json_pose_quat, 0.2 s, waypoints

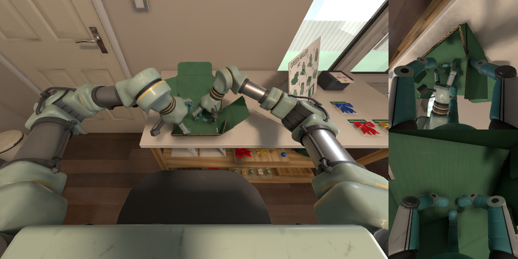R 546 -29 11, -2 40 -92, 46 82 35, 21, tips 0 -18 132, 16 9 132, -16 9 133. L 451 44 112, 44 -24 -87, 20 97 -16, 75, tips 0 46 146, 39 -23 146, -39 -23 147. Base. Head 0 52. Camera 100 1 490, 62 0 -79, 0 -100 0
{"right": {"position": [0.546, -0.029, 0.011], "rotation": [0.056, -0.228, -0.952, -0.197], "gripper": 0.021, "thumb": [0.000, -0.018, 0.132], "index": [0.016, 0.009, 0.132], "middle": [-0.016, 0.009, 0.133]}, "left": {"position": [0.451, 0.044, 0.112], "rotation": [0.236, 0.080, 0.963, -0.105], "gripper": 0.075, "thumb": [0.000, 0.046, 0.146], "index": [0.039, -0.023, 0.146], "middle": [-0.039, -0.023, 0.147]}, "base": [0.000, 0.000, 0.000], "head": [-0.001, 0.901]}

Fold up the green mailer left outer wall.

{"right": {"position": [0.544, -0.030, 0.002], "rotation": [0.059, -0.229, -0.950, -0.202], "gripper": 0.027, "thumb": [0.000, -0.027, 0.137], "index": [0.017, 0.010, 0.133]}, "left": {"position": [0.449, 0.048, 0.113], "rotation": [0.190, 0.058, 0.973, -0.117], "gripper": 0.073, "thumb": [0.000, 0.043, 0.146], "index": [0.039, -0.022, 0.147], "middle": [-0.039, -0.022, 0.147]}, "head": [0.000, 0.900]}
